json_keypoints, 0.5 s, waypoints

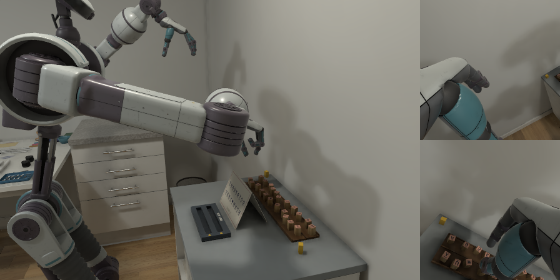R 702 52 188, 4 -2 -100, 100 -6 4, 10, tips 22 36 153, 23 80 155, 9 54 93. L 480 462 583, 0 0 -100, -100 0 0, 119, tips 21 14 152, 30 -130 154, 6 -130 154. Base. Camera 278 -1091 619, 20 93 -30, 97 -22 -3
{"right": {"points": [697.6, 54.2, 307.7, 687.1, 52.5, 187.2, 717.3, 50.7, 188.4], "thumb": [21.5, 36.2, 153.3], "index": [23.3, 79.6, 155.1], "middle": [8.8, 54.1, 93.3]}, "left": {"points": [480.5, 462.8, 703.2, 410.9, 462.5, 583.3, 549.9, 462.3, 583.2], "thumb": [21.4, 13.5, 151.9], "index": [29.9, -129.6, 153.6], "middle": [5.8, -130.1, 154.5]}, "base": [0.0, 0.0, 0.000]}

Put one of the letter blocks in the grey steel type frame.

{"right": {"points": [676.8, 59.8, 265.5, 665.3, 59.6, 145.1, 695.8, 58.4, 146.0], "thumb": [21.6, 36.2, 153.2], "index": [22.8, 79.9, 155.4], "middle": [8.7, 54.1, 93.3]}, "left": {"points": [480.1, 462.4, 703.6, 410.7, 462.3, 583.6, 549.7, 462.3, 583.7]}, "base": [-0.1, -0.2, 0.000]}
